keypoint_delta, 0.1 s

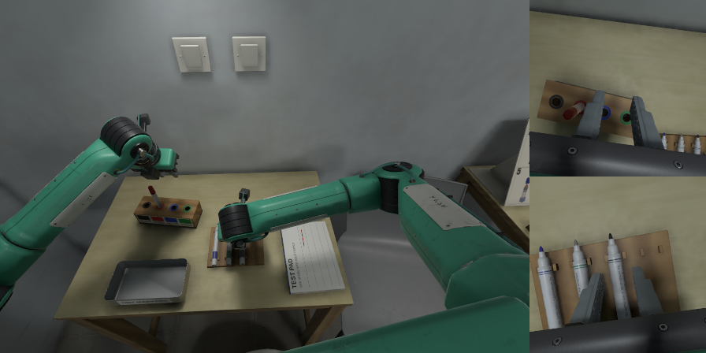R -68 642 365, -2 93 37, 100 0 5, 33. L -278 481 476, 2 90 43, 100 0 -3, 30. Base. Head -11 46. Camera 1417, 0 72 69, 100 0 0

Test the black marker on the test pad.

R501501500532500501466500498 L500500500 B500500500
